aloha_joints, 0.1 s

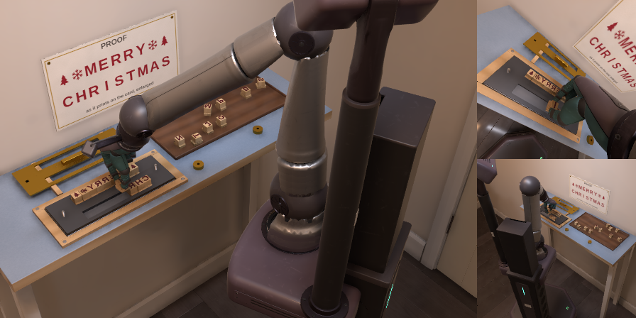R joints 23 5 41 121 -39 39 70, 441 67 59, -11 5 -99, 90 -41 -12, 5, tips 16 32 124, 17 60 125, 7 45 63, -10 43 56, -22 42 51. Torso joints 566. Base. Camera -205 874 1013, 31 -68 -66, -90 -43 2
[0.398, 0.085, 0.724, 2.120, -0.685, 0.673, 1.227, 0.05, 0.016, 0.032, 0.124, 0.017, 0.060, 0.125, 0.007, 0.045, 0.063, -0.010, 0.043, 0.056, -0.022, 0.042, 0.051, 0.566, 0.000, 0.000, 0.000]

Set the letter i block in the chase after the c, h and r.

[0.401, 0.084, 0.722, 2.120, -0.681, 0.670, 1.220, 0.00, 0.018, 0.047, 0.119, 0.019, 0.045, 0.120, 0.007, 0.045, 0.063, -0.010, 0.043, 0.056, -0.022, 0.042, 0.051, 0.566, 0.000, 0.000, 0.000]
